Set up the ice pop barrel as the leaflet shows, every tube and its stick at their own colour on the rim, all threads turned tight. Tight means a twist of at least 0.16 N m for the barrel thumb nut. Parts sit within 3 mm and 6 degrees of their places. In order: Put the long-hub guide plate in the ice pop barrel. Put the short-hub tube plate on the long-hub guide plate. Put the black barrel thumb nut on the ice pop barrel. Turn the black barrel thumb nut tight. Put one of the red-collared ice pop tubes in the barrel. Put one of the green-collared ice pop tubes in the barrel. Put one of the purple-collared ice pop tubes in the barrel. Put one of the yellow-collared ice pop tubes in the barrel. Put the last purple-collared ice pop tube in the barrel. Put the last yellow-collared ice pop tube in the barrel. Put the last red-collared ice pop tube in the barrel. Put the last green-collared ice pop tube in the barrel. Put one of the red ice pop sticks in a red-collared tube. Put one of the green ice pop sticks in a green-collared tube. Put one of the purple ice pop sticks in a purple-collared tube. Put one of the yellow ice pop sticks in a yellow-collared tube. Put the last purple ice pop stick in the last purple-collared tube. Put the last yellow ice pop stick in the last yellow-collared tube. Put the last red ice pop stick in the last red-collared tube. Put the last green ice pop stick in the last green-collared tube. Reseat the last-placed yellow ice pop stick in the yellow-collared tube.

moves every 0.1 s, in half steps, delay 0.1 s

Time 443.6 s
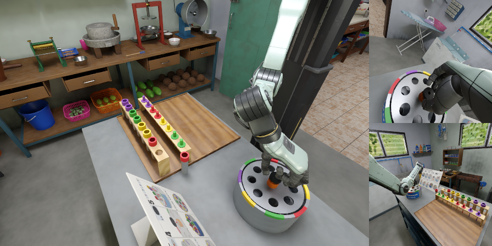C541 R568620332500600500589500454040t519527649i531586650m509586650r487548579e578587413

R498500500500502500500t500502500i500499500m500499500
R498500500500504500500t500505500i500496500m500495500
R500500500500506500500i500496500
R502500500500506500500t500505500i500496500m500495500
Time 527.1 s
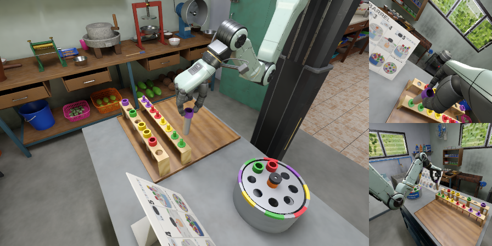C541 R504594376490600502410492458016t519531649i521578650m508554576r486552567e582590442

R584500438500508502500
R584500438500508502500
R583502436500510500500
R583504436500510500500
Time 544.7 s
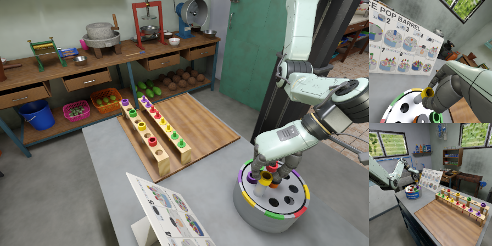C541 R554608323501600499400501505016t521531649i521579650m508554576r486552567e597576407

hold
hold
hold
R500500500
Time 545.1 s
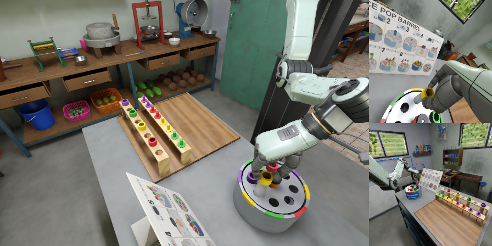C541 R554608323501600499400501505016t521531649i521579650m508554576r486552567e597577408

hold
hold
R500518500502500500500
R500536498
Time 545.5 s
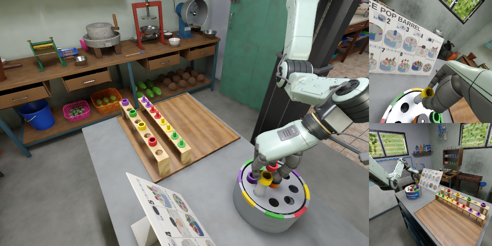C541 R554608323501600499400501505016t521531649i521579650m508554576r486552567e597577407

R500546500502500500500
R500548500
R500542502
R500530502
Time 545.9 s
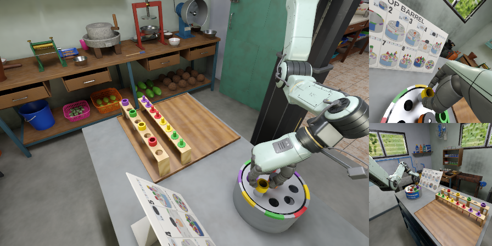C541 R554619323501600501400501505016t521531649i521579650m508554576r486552567e598577409

R500520500
R500512500
R500506500
hold
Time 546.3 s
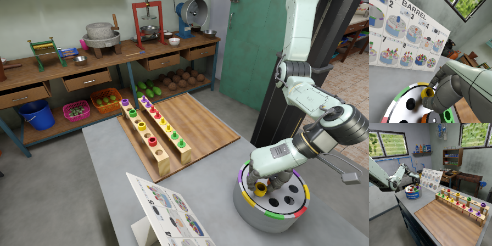C541 R554623323501600501400501505016t521531649i521579650m508554576r486552567e598578410

hold
R500510500
R498518502t500510498i501491498
R498512502
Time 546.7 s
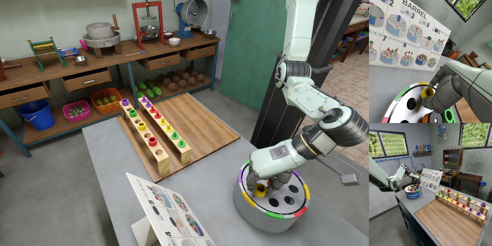C541 R554624323501600501400501505016t521531649i521579650m508554576r486552567e598578410

hold
hold
R500500500500502500500t500507498i501493498
R500500500500504500500t500502499i500497499
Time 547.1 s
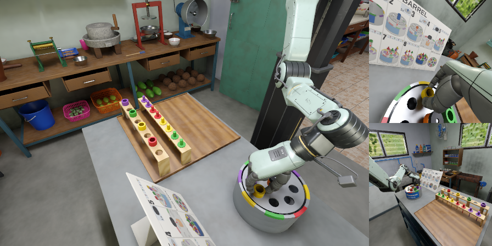C541 R554625323501600501400501505016t521531649i520579650m508554576r486552567e598578410

Rt500499500i500501500
hold
Rt500499500i500501500
Ri500501500
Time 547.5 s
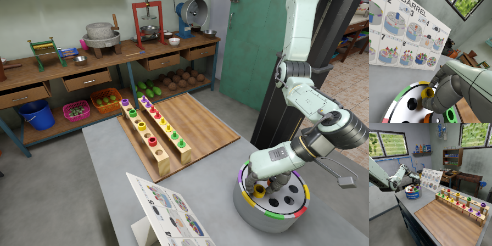C541 R554625323501600501400501507018t520530649i520580650m508554576r486552567e598578410

Rt500497500i499503500
Rt500494500i499507500m500499504r500498503
R500498500t499492500i499509500m500498508r501497507
R500484500m500499510r501497508
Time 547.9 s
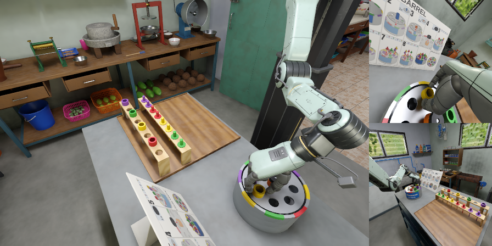C541 R554625323501600501400501507024t520526649i519585650m508553578r486551569e598578410

R498466502t499497500m500500507r500498508
R487444511500498500500m500501506
R474428524m500500503r500500503
R451444544500496500500m500500503r500500502
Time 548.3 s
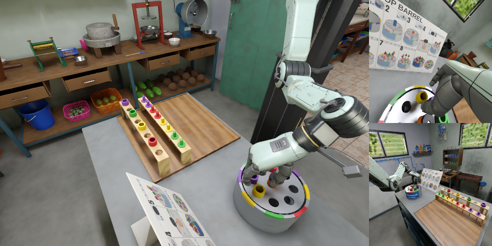C541 R552616325501600500400501506031t519521649i519591650m508552588r486548578e597578410

R431474563500494500500
R421494572502492500500r500500501
R419502572502492500500
R419504572500492500500
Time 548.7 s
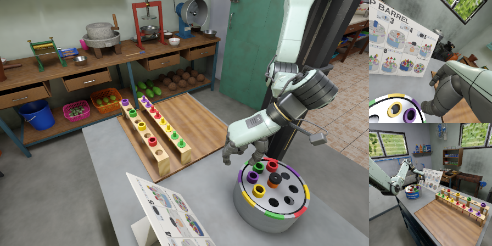C541 R537610339501600501400501501031t519521649i519591650m508552590r486548580e592582418

R421504572500492502500
R421504572500492502500
R421504572500494500500
R421504572500494500500
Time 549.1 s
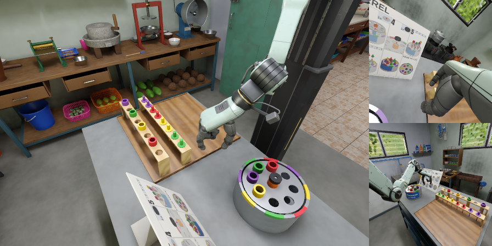C541 R520611355501600501400501494031t519521649i519591650m508552590r486548580e588587429

R421502572500492502500
R421502572500492502500
R421502572500492502500
R423504572500494502500
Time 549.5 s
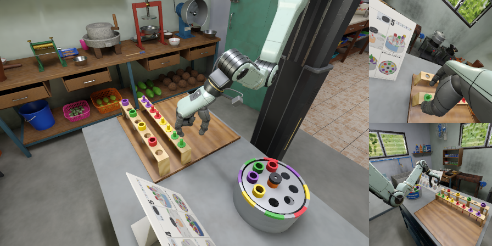C541 R502612372501600501401502488031t519521649i519591650m508552590r486548580e583589438

R423504572500494502500
R421504570500492502500
R421502570498492500500
R421502572498494500500
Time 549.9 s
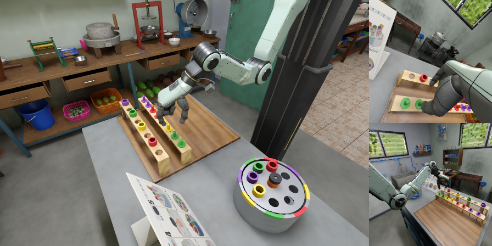C541 R485612388501600500402501482031t519521649i519591650m508552590r486548580e578589444

R421502572500494502500
R421502572500492502500
R421502572500492502500
R421502572500492502500
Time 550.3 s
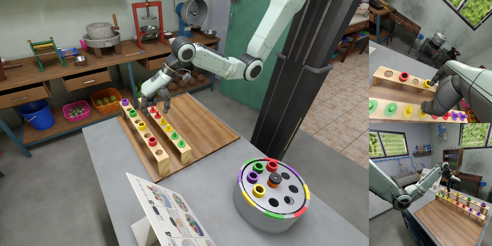C541 R467613404502600500403501476031t519521649i519591650m508552590r486548580e569587448

R421504572500494502500
R421502570500494502500
R423502570500492502500
R423502572500492502500
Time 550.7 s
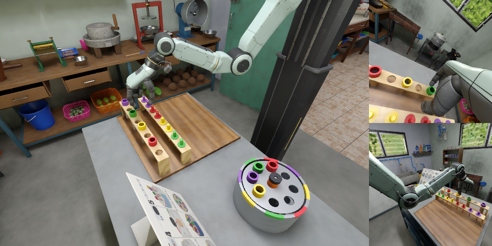C541 R450614421501600500404501470031t519521649i519591650m508552590r486548580e558582453

R421502572500494502500
R421502572500494502500
R423506570500492502500
R434520559498494502500
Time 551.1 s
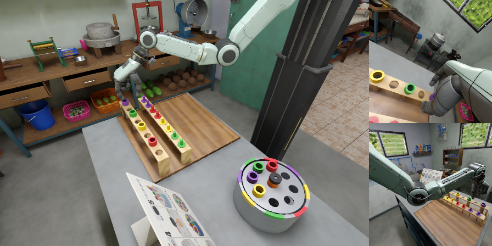C541 R432615437501600500406501465031t519521649i519591650m508552590r486548580e544574460

R449536546498496502500
R472536524
R492524507
R502512498502500502500
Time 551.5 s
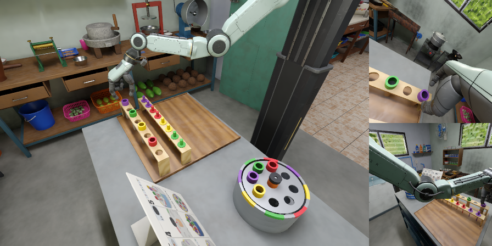C541 R423621446501600499407501462031t519521649i519591650m508552590r486548580e535566465

hold
hold
R500502498
Rt500501500i500497500
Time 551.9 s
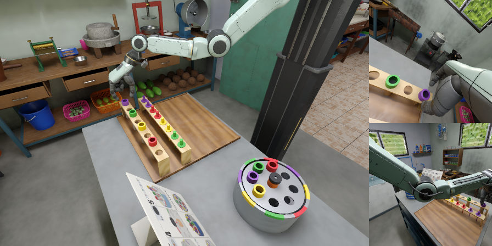C541 R423622446500600500407500462031t519521649i519591650m508552590r486548580e535566465

R500512498t500505500i500494500
R500522496i500493500
R502522496t500505500i501493500
R500518498t500504500i501493500
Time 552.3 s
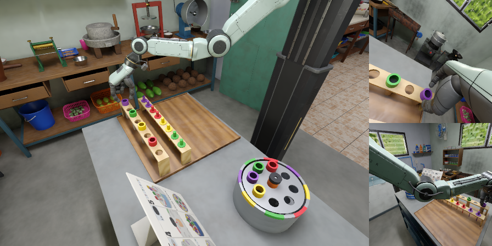C541 R423625445500600500407501462024t519525649i519585650m508552590r486548580e535566464

R500514500t500504500i501493500
R500508500t500504500i501493500
Rt500504500i501493500
Rt500501500i500497499
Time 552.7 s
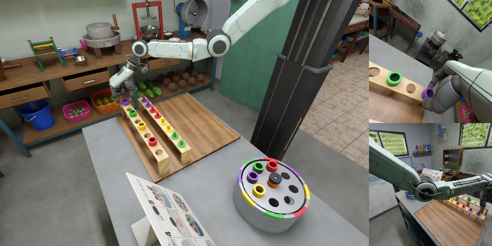C541 R423628445500600500407500462017t519529649i521578651m508552590r486548580e535566464

R502502502t500505499i500494498m500500498r500500499
Rt501509498i501490497m500499496r500500496
R502500500t501510498i502489497
R500484500m500500496r500500496
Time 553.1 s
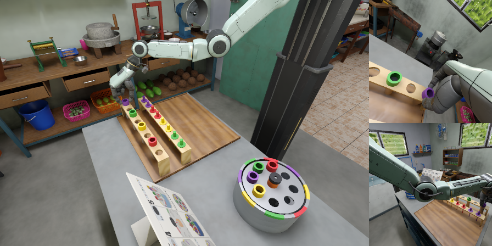C541 R423628445500600500407500462015t520530649i520577650m508552587r486548577e535566464

R500464500m500500496r500500497
R500434500m500500496r500500497
R502408500m500500496r500501497
R502394498m500500496r500501497
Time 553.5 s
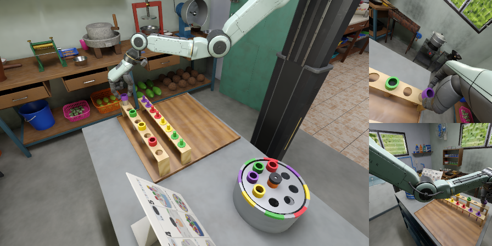C541 R423617445500600500407500462015t520530649i521577650m508552582r486548573e535567464

R506394496
R532416476500496498500m500500497r500501497
R563442455500492496500
R584468442502490496500m500501498r500501498
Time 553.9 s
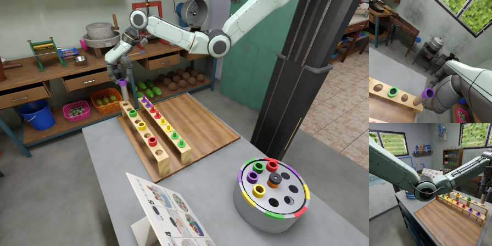C541 R428597442500600500408500460015t520530649i521577650m508552578r486550570e535566463

R590480437502488496500r500501498
R590492437502488496500
R590496437502488496500m500501499r500501499
R590498437500488494500
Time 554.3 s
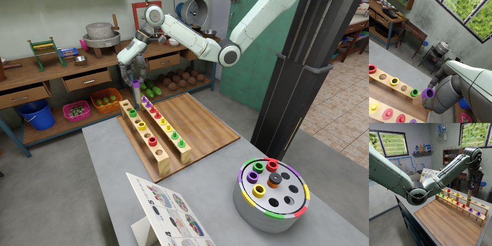C541 R448594428501600502412501453016t520530649i521577650m508553577r486551567e545575458

R589496435500490494500
R591496435502490494500
R591498435502488496500
R590498437500488496500
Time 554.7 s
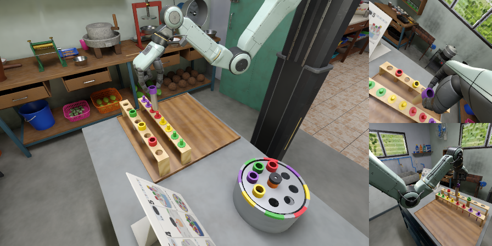C541 R468593414503600503416504446016t520530649i521577650m508554576r486551567e556581453

R592498437500488494500
R592498437500490494500
R590498437502490494500
R589498435502488496500
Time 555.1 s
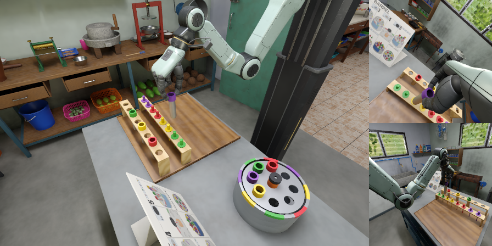C541 R488592400505600503420506440016t520530649i521577650m508554576r486551567e566586449

R591498435500488496500
R590496437500490496500
R592496437500490494500
R590498437500488494500
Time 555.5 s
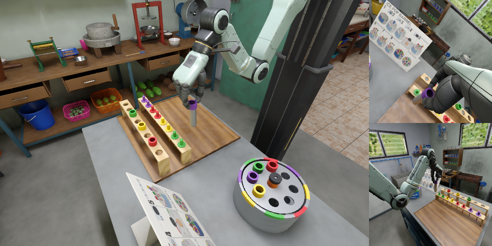C541 R508592386507600504426508434016t520530649i521577650m508554576r486551567e575588445

R590498437500488496500
R590498439500490496500
R590496439500490496500
R590496437500488496500
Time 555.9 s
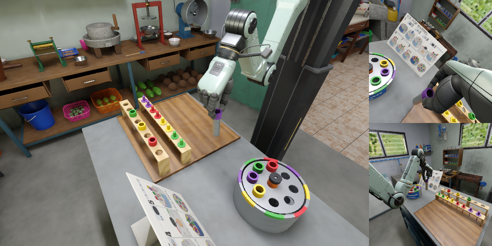C541 R528591372509599505431510428016t520530649i521577650m508554576r486551567e582589441

R590496437500488496500
R590498439500490494500
R588498439500490494500
R588498439500490496500
